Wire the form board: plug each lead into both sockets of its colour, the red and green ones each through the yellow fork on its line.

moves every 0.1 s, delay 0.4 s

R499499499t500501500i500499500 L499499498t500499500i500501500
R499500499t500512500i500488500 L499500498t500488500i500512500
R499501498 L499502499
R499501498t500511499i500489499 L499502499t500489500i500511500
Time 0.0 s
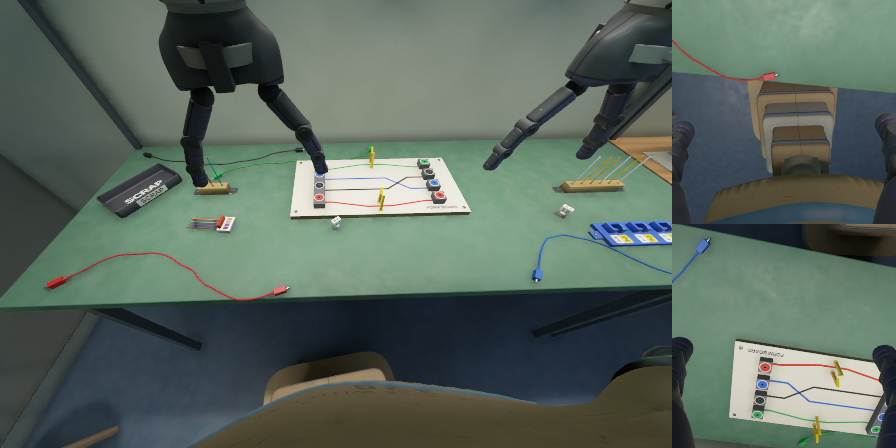C551 R569545317500600500401500483126t500426646i500574647e598476269 L474542306500600500599500517126t500575646i500426647e439475258

Rt500507499i500490499 Lt500493500i500511500
Rt500506500i500489500 Lt500494500i500511500
Rt500505500i500488500 Lt500495500i500511500
Rt500506500i500488500 Lt500494500i500511500
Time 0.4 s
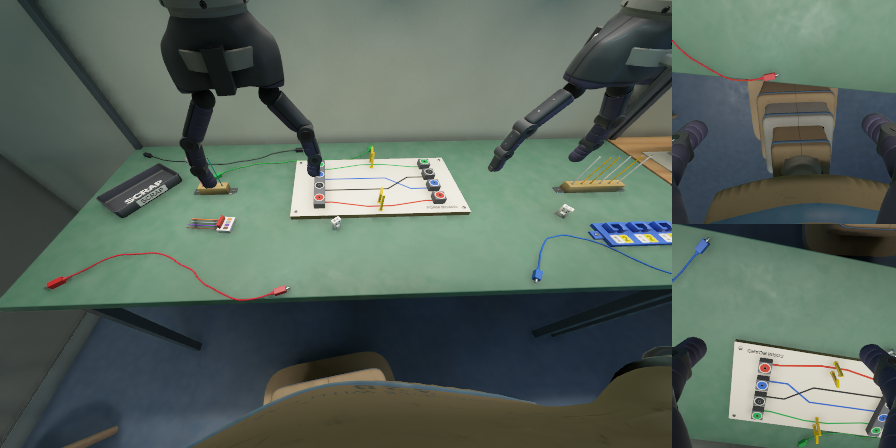C551 R569546317500600500401500483107t500438646i500561647e599477270 L474543306500600500599500517108t500563646i500438647e439475259

Rt500507500i500488500 Lt500493500i500511500
Rt500508500i500488500 L499499498t500492500i500511500
R499498498t500508500i500488500 L498499497t500492500i500511500
R498497497t500508500i500488500 L498498497t500492500i500512500
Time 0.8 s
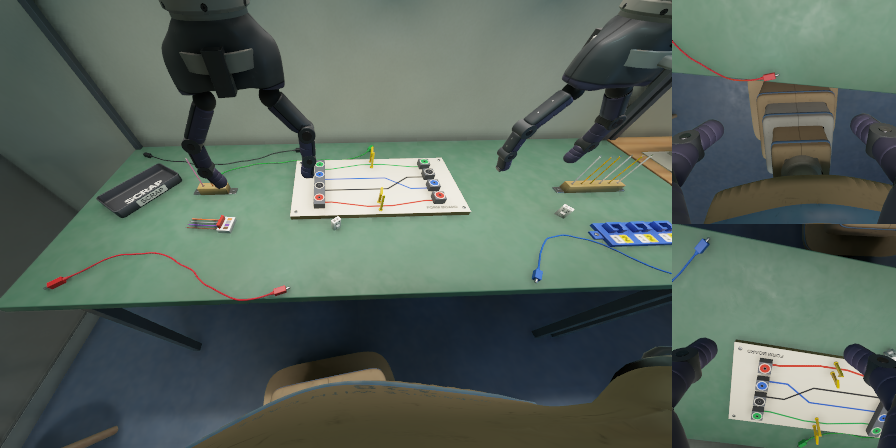C551 R569546317500600500401500483089t500444646i500550647e599477270 L474543306500600500599500517090t500556646i500449647e438475259

Rt500508500i500488500 Lt500492500i500512500
Rt500508500i500488500 Lt500493500i500512500
R500499499t500511500i500488500 Lt500489500i500513500
Rt500512500i500495500 Lt500488500i500506500
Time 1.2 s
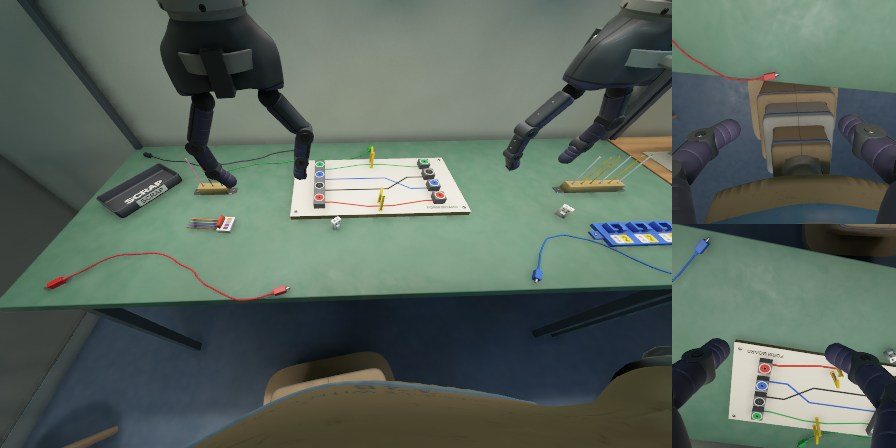C551 R569545317500600500401500483063t500455646i500534647e599477270 L474543306500600500599500517065t500545646i500464647e438475258

Rt500512500i500495500 Lt500488500i500506500
Rt500512500 Lt500487500
Rt500503499i500492498 Lt500495499i500509498
R499495498t500503500i500499500e498495499 L499495498t500496500i500502500e501497500
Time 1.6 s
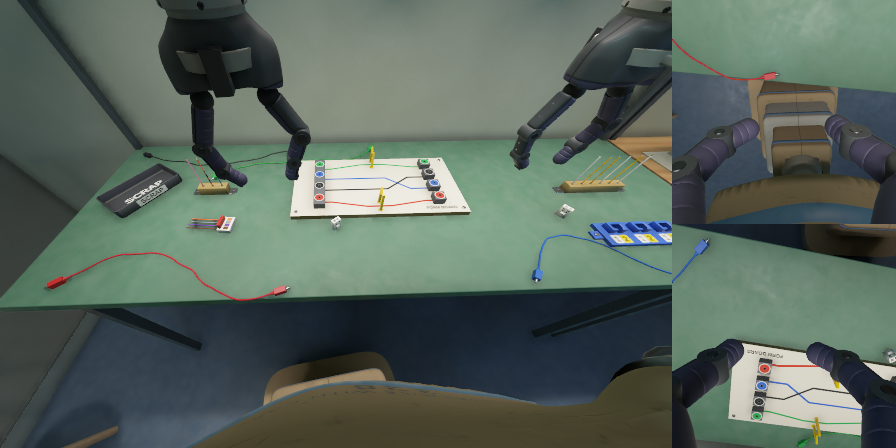C551 R569545317500600500401500483038t500467646i500522647e599477270 L474543306500600500599500517040t500533647i500477647e438475258

R499488498t500505499i500493498e498488499 L499489498t500497500e501489498
R499481498t500513496i500485494e498482501 L499482498e502482497
R499475499t500501500i500501500e497479501 L499476498e504478495
R499472499t500499501i500507502e496478501 L499473499i500499500e505478494
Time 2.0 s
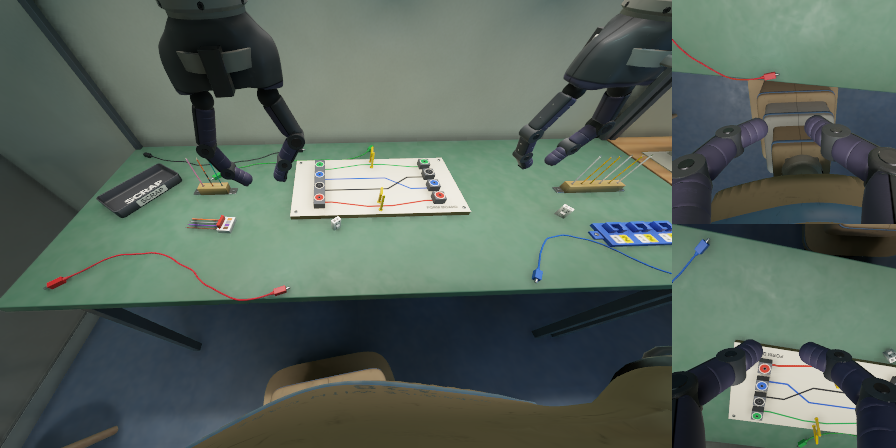C551 R569545317500600500401500483025t500476646i500517646e599477270 L474543306500600500599500517025t500523646i500482646e438475258

R499474499e497479501 L499474499e504479496
R499478499t500499501e499481502 L499478499e502480499
R499479499e499480502 L499479499e502480499
R499479499e499480502 L499479499e502480499
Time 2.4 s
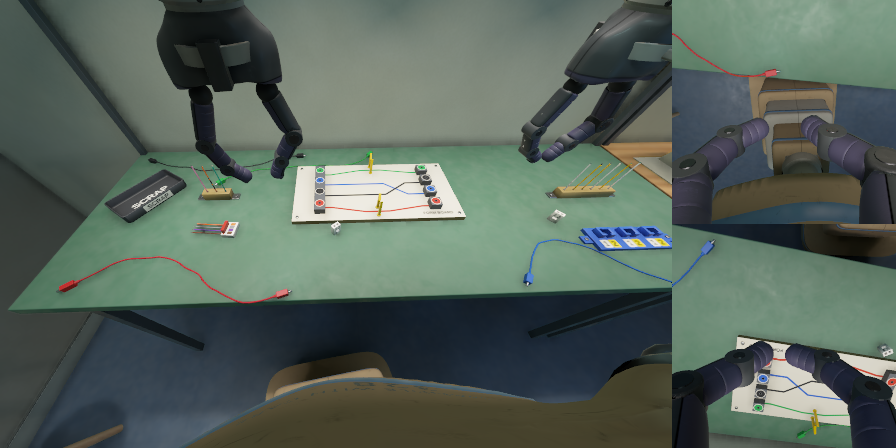C551 R569544318500600500401500483016t500481645i500514645e597476270 L474542307500600500599500517023t500520646i500481647e439474256

R499479498e500480502 L499479498e501480500
R499479498e500481502 L499480498e500480500
R499480499e500482503 L499481499e500480500
R499485499e502483504 L499485499e499481501
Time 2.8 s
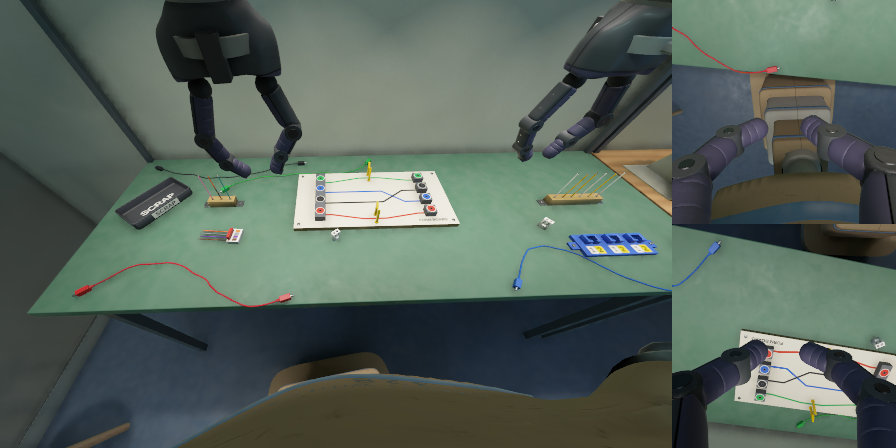C551 R569544319500600500401500483022t500480646i500519646e597476271 L474541308500600500599500517023t500520646i500481647e440474256

R499493499e502491504 L499493499e499489502
hold
L499499498
hold
